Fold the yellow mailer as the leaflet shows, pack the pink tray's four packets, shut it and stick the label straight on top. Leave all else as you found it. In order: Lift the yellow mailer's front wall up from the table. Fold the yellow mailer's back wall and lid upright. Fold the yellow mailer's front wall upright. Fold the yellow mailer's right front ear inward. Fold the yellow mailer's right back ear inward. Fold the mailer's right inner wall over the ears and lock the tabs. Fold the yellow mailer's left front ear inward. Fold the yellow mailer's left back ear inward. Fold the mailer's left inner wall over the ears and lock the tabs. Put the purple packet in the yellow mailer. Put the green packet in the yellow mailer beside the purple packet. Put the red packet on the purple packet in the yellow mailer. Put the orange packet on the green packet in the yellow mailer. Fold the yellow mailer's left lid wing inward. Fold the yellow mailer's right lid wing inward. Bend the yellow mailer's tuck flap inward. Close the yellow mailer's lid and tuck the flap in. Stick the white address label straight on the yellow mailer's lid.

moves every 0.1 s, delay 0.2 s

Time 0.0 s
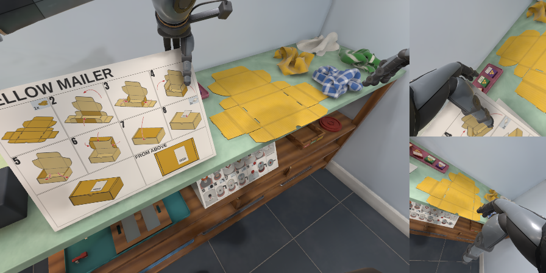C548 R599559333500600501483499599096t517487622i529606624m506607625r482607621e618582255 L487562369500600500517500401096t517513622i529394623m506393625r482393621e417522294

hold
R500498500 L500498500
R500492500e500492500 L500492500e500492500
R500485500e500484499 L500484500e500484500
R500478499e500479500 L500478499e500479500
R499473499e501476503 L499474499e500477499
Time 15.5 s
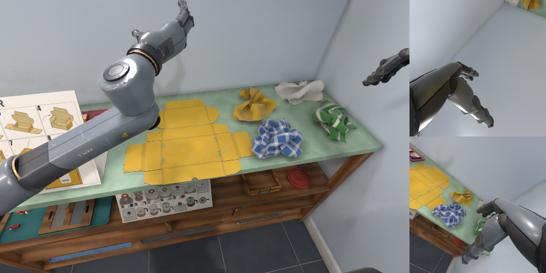C548 R599559333500600501483499599096t517487622i529606623m506607625r482607621e619582255 L472543378462494592409519464096t517513622i529394623m506393625r482393621e399581280

L495546504467492473500e512507505
L494547496468492475500e510508502
L490546490469491476500e506510498
L484545484469489478500e502511494
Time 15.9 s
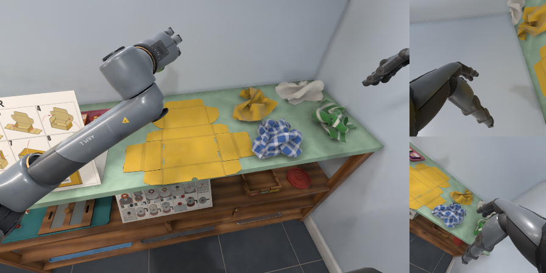C548 R599559333500600501483499599096t517487622i529606623m506607625r482607621e618582255 L468568381463560571429531437096t517513622i529394623m506393625r482393621e405585283

L480543480470488480500e499511491
L479539477473487482500e497511489
L479534476476487485500e496511489
L481528476478489487500e496510489
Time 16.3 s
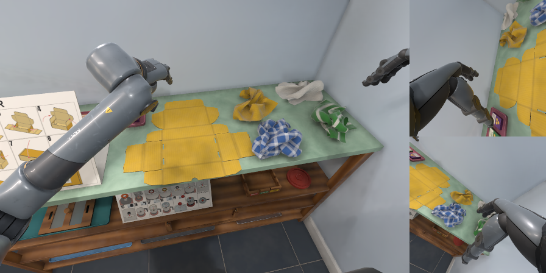C548 R599559333500600501483499599096t517487622i529606623m506607625r482607621e618582255 L462586373476590536447519418096t517513622i529394623m506393625r482393621e405589280

L485522478481491489500e496508490
L488516481485493492500
L491512486489494495500
L494508490493496497500
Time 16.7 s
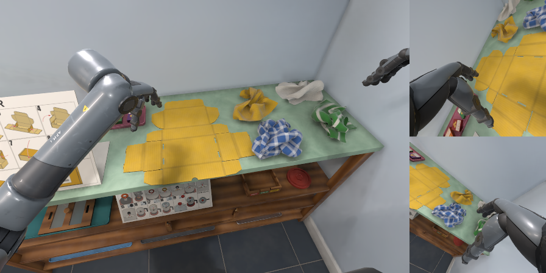C548 R599559333500600501483499599096t517487622i529606623m506607625r482607621e618582255 L454598361491600502463499407096t517513622i529394623m506393625r482393621e403594274

L497503495496498498500
hold
hold
R487513513500491497500e505490494 L484514507497504503500
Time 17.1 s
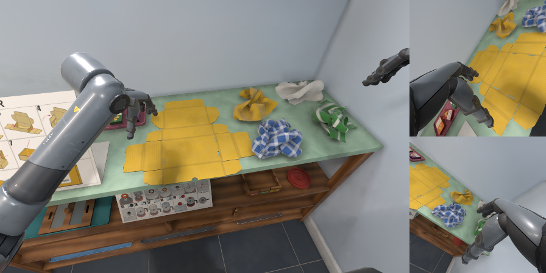C548 R599559333500600501483499599096t517487622i529606623m506607625r482607621e618582255 L453600358495600494466493406096t517513622i529394623m506393625r482393621e403595273

R474526526499481494500e506485497 L468528513494508506500
R468532532499477493500e503487507 L460534516493509507500
R467531533499477493500e501488515 L459533517493508507500
R468532532500477493500e499489520 L462531515493508506500
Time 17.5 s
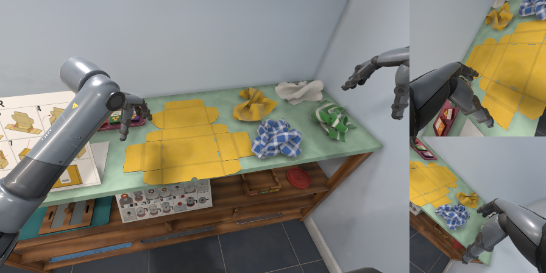C548 R591568342507600500462503593096t517487622i529606623m506607625r482607621e620577256 L442610362487598488459484410096t517513622i529394623m506393625r482393621e400593273

R469531531500477494500e496493525 L466527513494508506500
R469531531500477494500e494493528 L479517507
R468531532500477494500e492491531
R468532532500477494500e488495534
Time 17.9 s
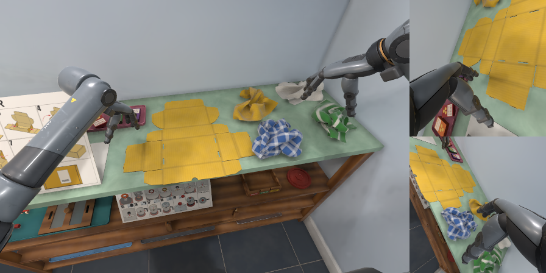C548 R580579354516599501438509578096t517487622i529606623m506607625r482607621e620573263 L428620367478596481452473417096t517513622i529394623m506393625r482393621e400590275

R468531531500477494500e483502536
R468531531500477493500e478507538
R468531531500477493500
R467532532500476494500
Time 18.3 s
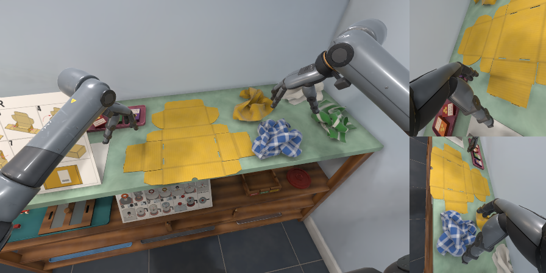C548 R567593368525597506417518552096t517487622i529606623m506607625r482607621e615571277 L428621367478596482452473416096t517513622i529394623m506393625r482393621e399590275

R467531531501476494500
R468531531501477493500 L500500500
R469531531500477493500
R468531531500477493500
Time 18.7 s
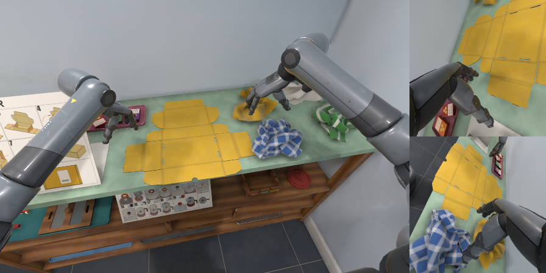C548 R554606382531594515406528522096t517487622i529606623m506607625r482607621e603575294 L428621367478596482452473416096t517513622i529394623m506393625r482393621e400590274

R470529529500478494500
R480518518501486496500
hold
R500499500501499500500
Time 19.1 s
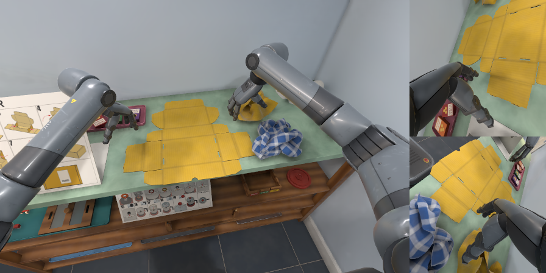C548 R542619394534591523407537491096t517487622i529606623m506607625r482607621e585576307 L428621367478596482452473416096t517513622i529394623m506393625r482393621e400590274

hold
hold
hold
hold
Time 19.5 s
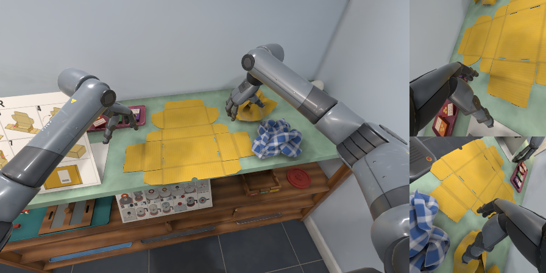C548 R541619395534591524408537490096t517487622i529606623m506607625r482607621e582576309 L428621368478596482452473416096t517513622i529394623m506393625r482393621e399590275

R500500500
R500500500
hold
hold
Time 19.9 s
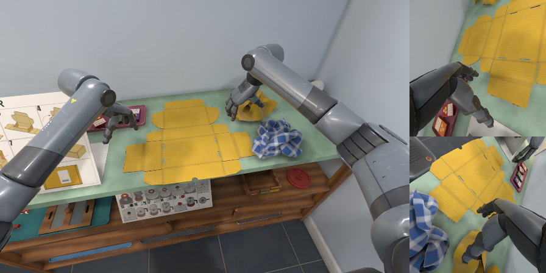C548 R541619395534591525408537490096t517487622i529606623m506607625r482607621e582576309 L428621367478596482452473416096t517513622i529394623m506393625r482393621e400590275

R499514501 L500514501
R500528502 L500528502
R501531502 L500532503
R500526502 L500526502
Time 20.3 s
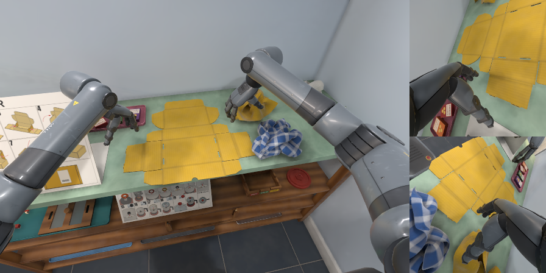C548 R541623396534591524408537490096t517487622i529606623m506607625r482607621e582577309 L428625368478596482452473416096t517513622i529394623m506393625r482393621e400590275

R499520500 L501519500
R500513499 L500513499
R500505499 L500506499
R500502499
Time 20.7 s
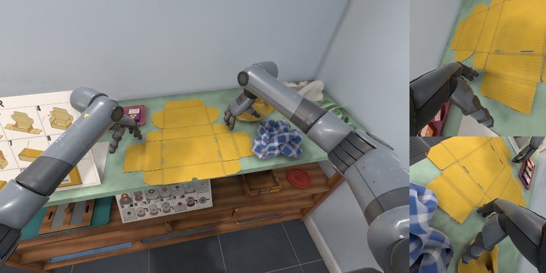C548 R541634396534591524408537490096t517487622i529606623m506607625r482607621e579581308 L428635368478596482452473417096t517513622i529394623m506393625r482393621e402594273

hold
hold
L500502500
L500504500
L500504500
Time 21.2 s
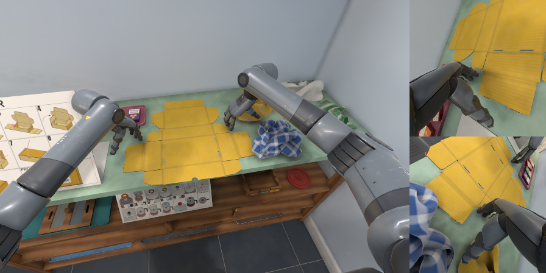C548 R541634396533591525408537490096t517487622i529606624m506607625r482607621e579581308 L428636368478596482452473416096t517513622i529394623m506393625r482393621e402594273

Ri500501500
hold
Ri500501499
R500502499i500502499 Lm500499500
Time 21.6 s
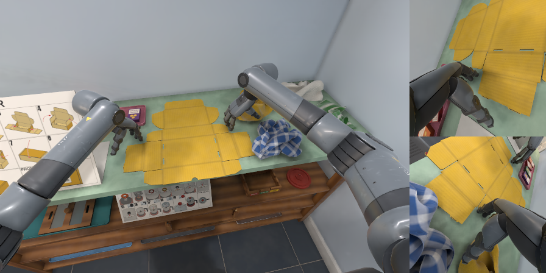C548 R541634396533591525407537490096t517487622i529605624m506607625r482607621e579581308 L428637368478596483452474416096t517513622i529394623m506393624r482393621e402595273

R498501496 L500501497
R496500493 L500501493
R494500491i500505498 L498501490
R493500490500499499500 L496501487
R492500491i501506498 L495501486499499500500
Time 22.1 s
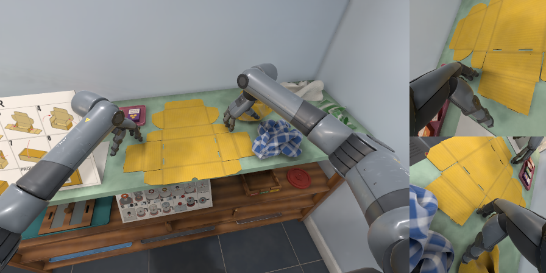C548 R540634395534591525408537490096t517487622i529603624m506607625r482607621e580582307 L428637367478596483452474416096t517513622i529394623m506392624r482393621e401595271

R492500491500498500500 L495501487
R492500492i501506498 L494501487499498501500m500502501
R493497493500499500500 L495498488
R494483497 L496484494499499500500
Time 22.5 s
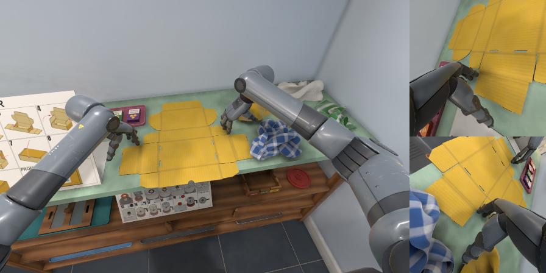C548 R537634391534591525408537489096t517487622i529606624m506607625r482607621e582583306 L426637362478596482453474416096t517513622i529394623m506391624r482393621e398597267

R496469502 L499469500
R494471503499500501500i500501500 L503471500500501499500
R489483502496502504500i500498501 L508484494500502499500
R472492501491505511500 L521496481502504497500
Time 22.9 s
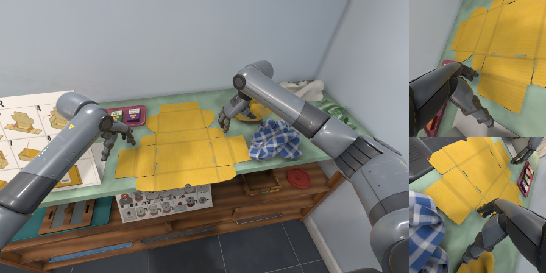C548 R535627390533591526408537488096t517487622i529608623m506607625r482607621e583582306 L425630359478596481454473415096t517513622i529394623m506393625r482393621e396595265

R457497499486507518500 L533502469504506494500
R453499497485508519500 L540505461505508493500
R460499497488507516500 L541505460505508493500
R477499498493504509500 L542505460505508493500
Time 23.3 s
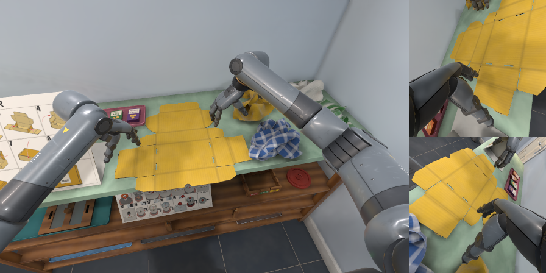C548 R523623390520597513403521490096t517487622i529607623m506607625r482607621e575580310 L433627351481597486448478417096t517513622i529394623m506393625r482393621e394598260

L542505461504508493500
R500500500 L542505461504508493500
L542506461505508492500
L542506461505508492500
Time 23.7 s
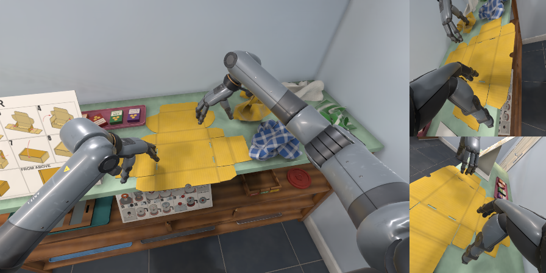C548 R511622389506600500400506495096t517487622i529606623m506607625r482607621e568581313 L451629335490599495437490423096t517513622i529394623m506393625r482393621e395605247

L541506461504508493500
L541505461504508493500
L540505462505508493500
L534505467504507494500
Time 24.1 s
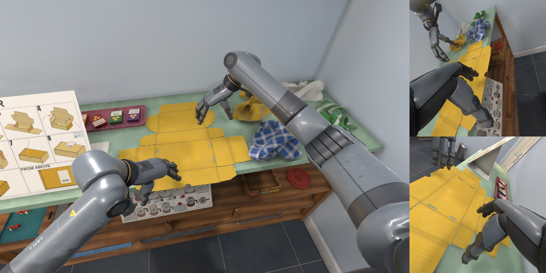C548 R511622389506600500400506495096t517487622i529606623m506607625r482607621e568581313 L469632318501600503428503431096t517513622i529394623m506393625r482393621e397610234

L526504475503505495500
L515502486
L505501496500501499500
hold
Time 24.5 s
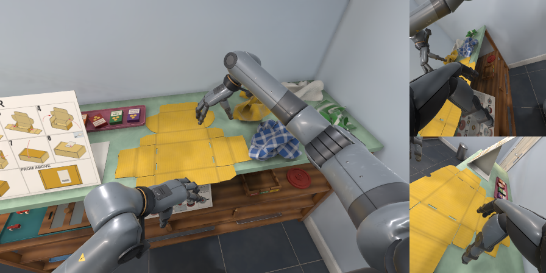C548 R511622389506600500400506495096t517487622i529606623m506607625r482607621e568581313 L484633304510599509422513439096t517513622i529394623m506393625r482393621e400613224

hold
hold
hold
hold
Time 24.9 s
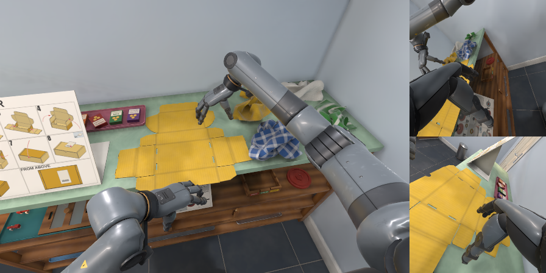C548 R511622389506600500400506495096t517487622i529606623m506607625r482607621e568581313 L485634303511599509422514439096t517513622i529394623m506393625r482393621e400613223

R501500500
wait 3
Lt505497501i500498499m500499499
Lt533477502i501491496m500491498r500497499
Lt557447490i503475485m500482495r499488495
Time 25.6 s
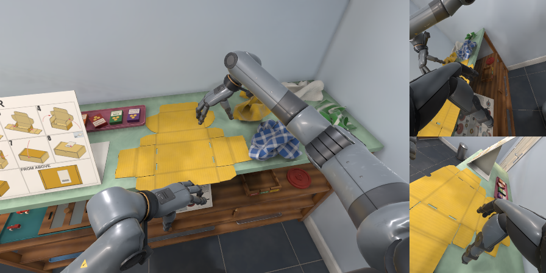C548 R512622389506600500400506495096t517487622i529606623m506607625r482607621e568581312 L485634303511599509422514439096t517513622i529394623m506393625r482393621e400613223

Lt553421470i504467476m500468487r498476488
Lt516412454i503474478m500469484r497473484
Lt487434462m500477485r498477482
Lm500488491r499487488
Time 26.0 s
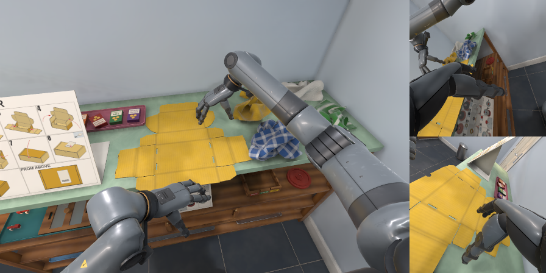C548 R512623389506600500400506495096t517487622i529606623m506607625r482607621e568581312 L485634303511599509422514439065t581449605i532368608m506367616r480375613e400613223

Lt487488494m500494495r499493493
Lt491494498m500496496
R504502489500501502500
R511506471500503504500 Lt498499499
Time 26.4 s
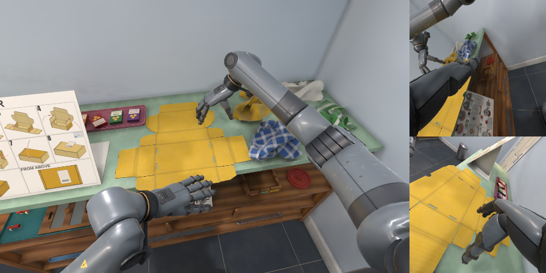C548 R512623389506600500400506495096t517487622i529606623m506607625r482607621e568581312 L485634303511599509422514439028t563400576i533361601m506349604r478357598e400613223

R517510458500504505500e546524468 Lt500500499
R518510454499504506500 Lt499500500
R517511454499504506500
R515512457499504505500 Lt499499500
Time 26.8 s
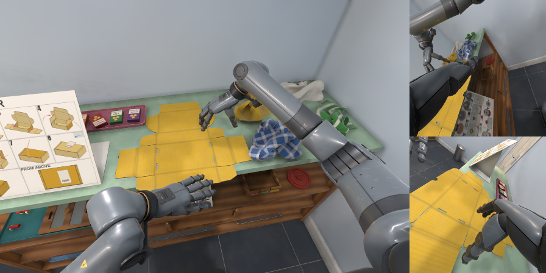C548 R515625378501600501400501498096t517487622i529606623m506607625r482607621e580588304 L485634303511599509422514439027t559397574i533361601m506347601r478356597e401613223

R514515466499502504500
R512520480499501503500
R510520491
R509514499 Lt501500500
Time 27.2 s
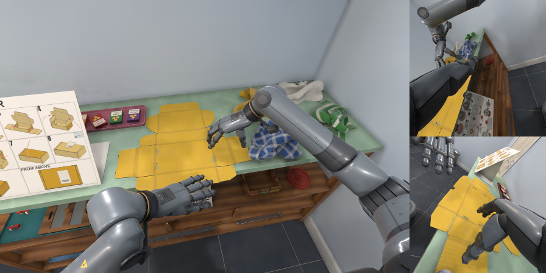C548 R522632360493600501400493503096t517487622i529606623m506607625r482607621e596596286 L485634303511599509422514439026t558397574i533361601m506347601r478356597e400613223

R510506502
R511502503
R512501504
R513500505
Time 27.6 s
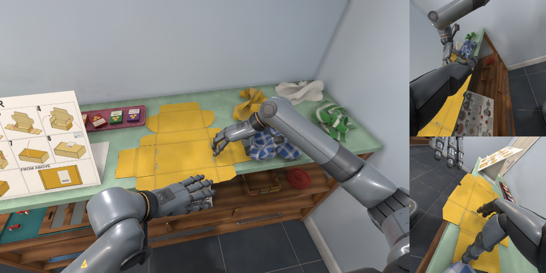C548 R526637359492600500400492504096t517487622i529606623m506607625r482607621e597597283 L485634303511599509422514439027t560397574i533361601m506347601r478356597e401613223

R513500505 Lt498499500
R513501505
R511501504
R508500502 Lt501500500
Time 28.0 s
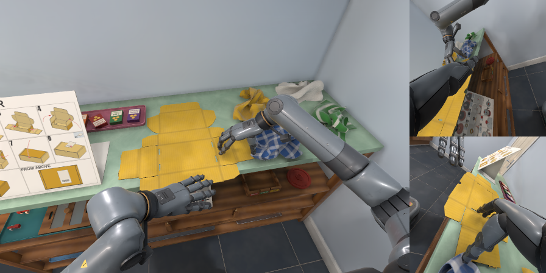C548 R531637361492600500400492504096t517488622i529606623m506607625r482607621e598596283 L485634303511599509422514439027t560397574i533361601m506347601r478356597e400613223

R500497500
R490493497t500499500
R482485499 Lt499500500
R478474504
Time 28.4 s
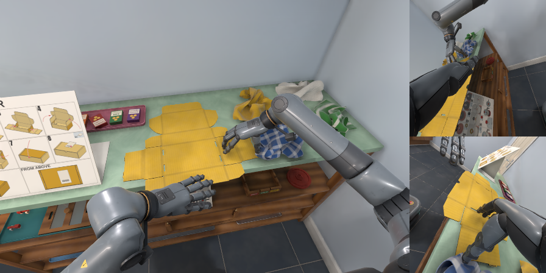C548 R534637362493600500400493504096t517488622i529606623m506607625r482607621e598595283 L485634303511599509422514439027t561398574i533361601m506347601r478356597e400613223

R476474515500499498500
R475485528500498496500 Lt497499500
R474494537500498495500
R473498541501498494500
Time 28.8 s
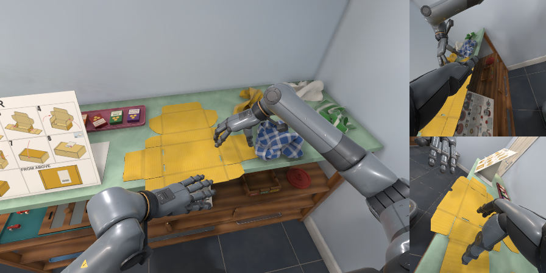C548 R525628364494600500400494503096t517487622i529606623m506607625r482607621e595593289 L485634303511599509422514439028t561398574i533361601m506347601r478356597e400613223

R475500540501498494500 Li500497496
R476500538501498495500
R483500527501498496500
R492500513
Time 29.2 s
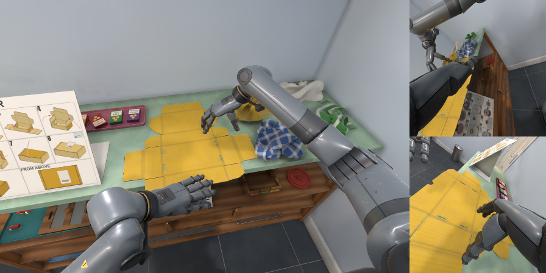C548 R515626381502600499400502500096t517487622i529606623m506607625r482607621e578587305 L485634303511599509422514439027t559397574i533361601m506347601r478356597e401613223

Lt499499500
Lt501500500
Lt500500501
hold
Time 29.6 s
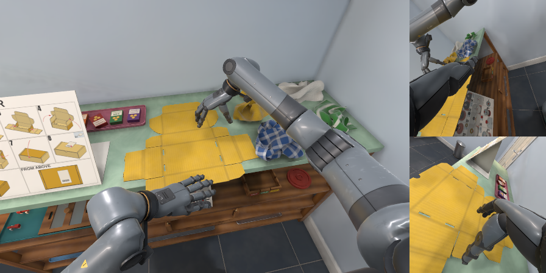C548 R511626388506600500400506498096t517487622i529606623m506607625r482607621e569583311 L485634303511599509422514439026t558397574i533361601m506347601r478356597e401613223

Lt499500500
Lt501500500
R500500500 Lt499500500
hold
